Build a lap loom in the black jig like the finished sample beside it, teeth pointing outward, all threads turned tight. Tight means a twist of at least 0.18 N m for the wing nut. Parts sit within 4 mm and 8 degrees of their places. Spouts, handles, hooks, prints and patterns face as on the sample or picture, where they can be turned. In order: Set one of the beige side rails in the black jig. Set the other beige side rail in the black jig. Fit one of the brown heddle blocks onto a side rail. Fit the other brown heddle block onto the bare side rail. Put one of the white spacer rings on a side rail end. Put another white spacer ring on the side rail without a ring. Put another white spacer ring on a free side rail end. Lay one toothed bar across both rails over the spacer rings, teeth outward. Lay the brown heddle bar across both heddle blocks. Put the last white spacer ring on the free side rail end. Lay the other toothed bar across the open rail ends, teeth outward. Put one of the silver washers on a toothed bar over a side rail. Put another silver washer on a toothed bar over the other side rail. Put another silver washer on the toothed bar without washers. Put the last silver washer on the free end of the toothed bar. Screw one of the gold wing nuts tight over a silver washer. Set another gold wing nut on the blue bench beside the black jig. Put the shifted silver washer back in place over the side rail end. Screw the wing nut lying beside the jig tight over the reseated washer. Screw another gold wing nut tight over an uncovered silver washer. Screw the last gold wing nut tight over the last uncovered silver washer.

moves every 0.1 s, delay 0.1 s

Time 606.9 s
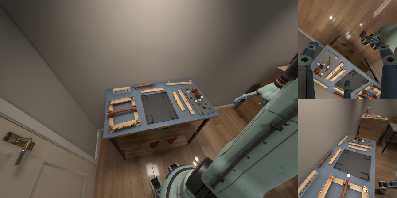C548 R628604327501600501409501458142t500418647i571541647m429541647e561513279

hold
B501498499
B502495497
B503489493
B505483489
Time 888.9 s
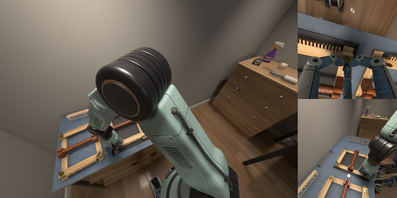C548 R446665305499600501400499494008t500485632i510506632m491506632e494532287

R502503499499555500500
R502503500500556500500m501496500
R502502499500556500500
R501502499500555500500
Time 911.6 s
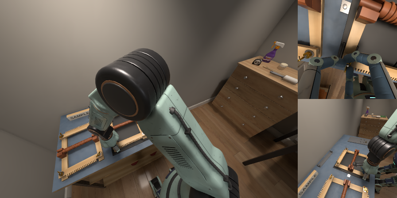C548 R447666305499600500598501520012t500489630i514492632m491512632e494532287

Rt500485502i515516500m486505500
Ri514523501m489502501
Rt500490502i513523500m491500501
Ri504516500
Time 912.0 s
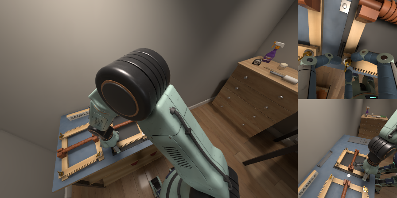C548 R447666305499600500598501520036t500475632i526508632m479515632e494532287

Ri498504501
Ri495498501m499499500
Ri495496501
hold
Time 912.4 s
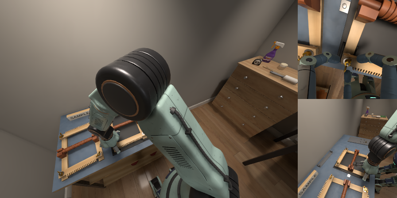C548 R447666305499600500598501520040t500473633i526515632m477514633e494532287

hold
Rt500501499i498499499m502499499
Rt500507496i491495495m510494494
Rt500503498i496498498m505497498
Rt500508496i488494494m511494494
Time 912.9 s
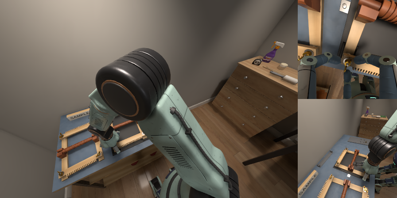C548 R447666305499600500598501520029t500477631i520511630m481511630e494532287

Rt500499501i499500501m500500501
Rt500504499i493496497m507496497
R500496500t500496504i506503505m493504505
R500489500t500497502i506503504m492504505
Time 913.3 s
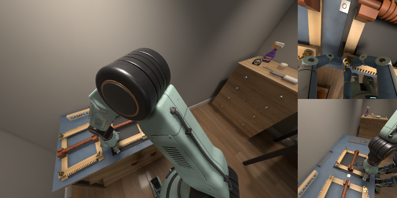C548 R447666305499600500598501520019t500480630i514508628m486509629e494532287

R501483501500501500500t500496502m490505505
R504478502500502500500m496502501
R512479507500506500500m500500499
R523484514500511500500m502499499
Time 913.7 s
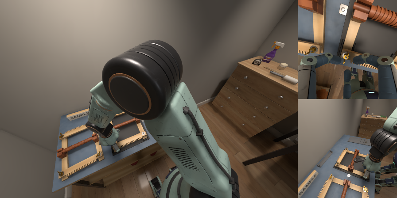C548 R448658306499600500598501518033t500476632i520512633m477513633e498528285

R534489520500515499500
R540495524500518499500
R543499526500520500500
R543500526500521500500
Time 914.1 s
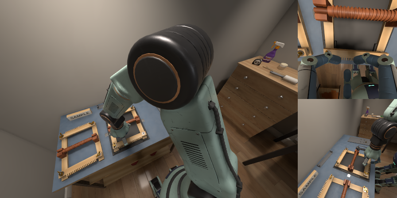C548 R463654315499600500600501494032t500476632i520512633m479512633e508523286

R543499526500521499500
R543500526500520499500
R543500526500520500500
R543500526500520500500
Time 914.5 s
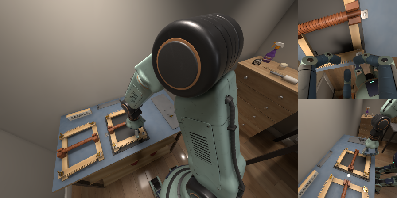C548 R482654326499600500593501464032t500476632i520512633m479512633e517521290

R544500526501520499500
R543500526501520499500
R543500526500520499500
R543500527500521499500
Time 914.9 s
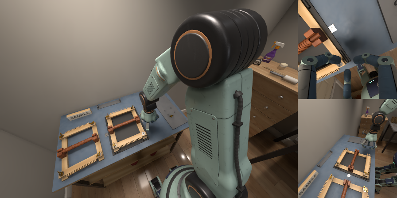C548 R501654337498600500578501437032t500476632i520512633m479512633e525520293

R543500527500520499500
R543500526500520499500
R543501526501520499500
R543502526501520499500
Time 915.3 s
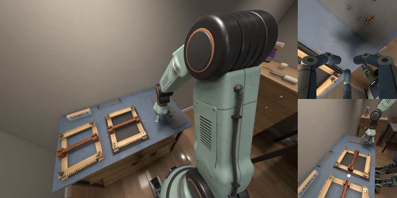C548 R520654349499600500555501417032t500476632i520512633m479512633e532521298

R542505526500520499500
R541510525500519499500
R534516521501516499500
R523522515501511499500
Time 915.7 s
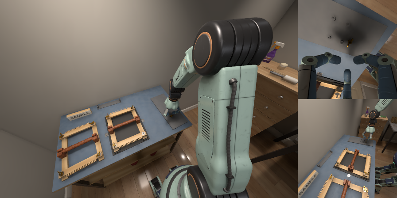C548 R538657360499600500529501404032t500476632i520512633m479512633e538525306

R513524508500507500500
R505520503
R501514500
hold
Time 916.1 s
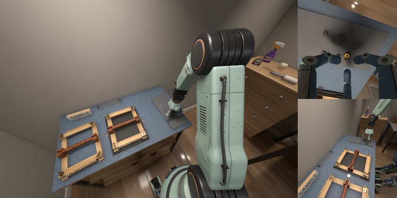C548 R543666363499600500520500402032t500476632i520512633m479512633e541531314

hold
hold
hold
R499505501500498499500
R499511501501497499500
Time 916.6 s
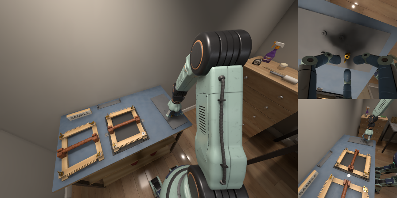C548 R543667363499600501520501402032t500476632i520512633m479512633e541532315

R499514500501497500500
R500515500500498500500
R500513500
R500511500
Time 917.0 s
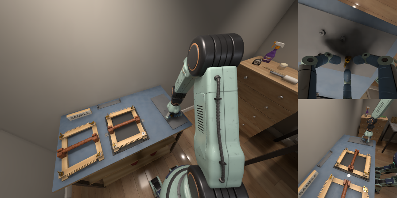C548 R543672363500600501524501403032t500476632i520512633m479512633e541535319

hold
R500502500
hold
hold
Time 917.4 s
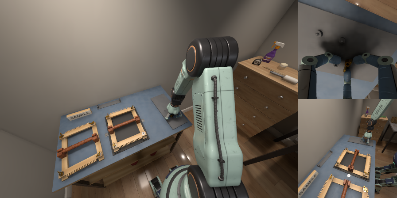C548 R543675363500600501524501403032t500476632i520512633m479512633e541537321

Rt500505500i496498500m504498500
hold
Ri496497500m504497500
Rt500503500i496497500m504497500
Rt500503500i496497500m504497500
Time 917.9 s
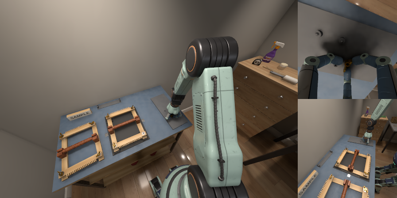C548 R543675363500600501524501403024t500480632i517510633m483510633e541537321

Rt500503500i495498500m504498500
Rt500504500i495498500m505498500
Rt500504500i495498500m505498500
Rt500504500i495497500m505497500
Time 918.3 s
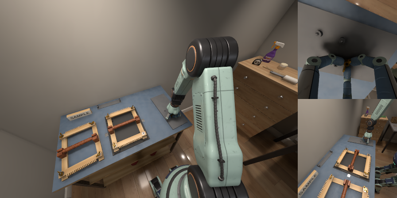C548 R543675363500600501524501403014t500484633i512507633m487507633e541537321

Rt500500499i499499499m501499499
R500500500t500502498i497497497m503498497
Rt500504497i494496495m505496495
R500499500t500505497i493495494m506496495
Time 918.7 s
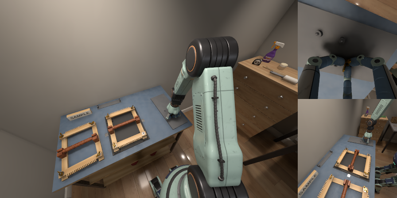C548 R543675363500600501524501403011t500485633i510506633m489507633e541537321

R500494500
R500486500t500506497m506496496
R500476500i494496496
R500469500500499500500
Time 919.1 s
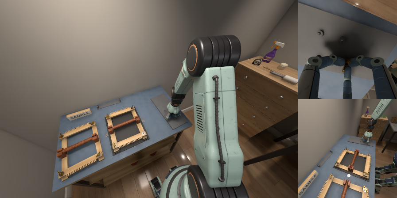C548 R543673363500600501524501403009t500485632i509506632m490506632e541535319

R499469499500494500500t500505497
R497473497500487500500
R493479496500476500500
R490484494499466500500
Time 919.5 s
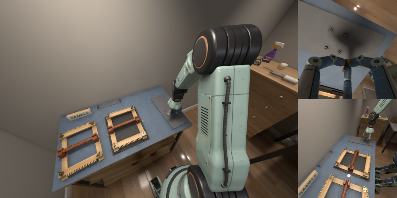C548 R542660362500600502533502406009t500486632i509506632m490506632e541527310

R488490492499459500500
R488495491500456500500
R488498491500454501500
R487500491499454501500
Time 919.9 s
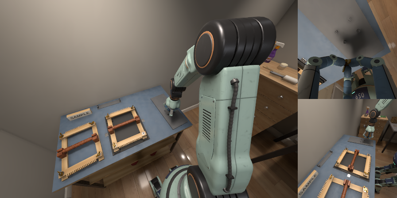C548 R538655359500600501579501439009t500486632i509506632m490506632e539524305

R487500491500453501500
R487500491500454501500
R487500490500454500500i494494495m505495496
R488500491500454500500
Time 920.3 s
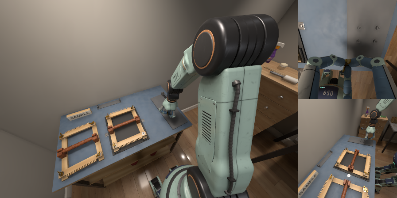C548 R532655355499600501600501504009t500486632i509506632m490506632e537523303

R488500491499454501500
R488500491499454501500
R487500491500454501500
R487500491500453501500
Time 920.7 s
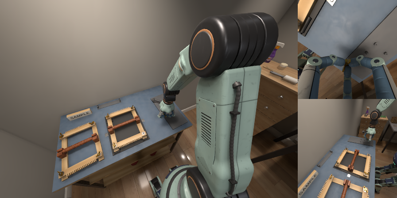C548 R527655351499600499574501567009t500486632i509506632m490506632e535522301

R487500491500453500500
R488500491500454500500
R487500491500454501500
R487500491500453501500
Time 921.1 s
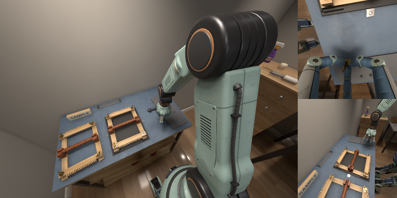C548 R521655347500600499514501599009t500486632i509506632m490506632e532521299

R487500491500454500500
R488500491500454500500
R488500490499454500500
R487500490499454500500
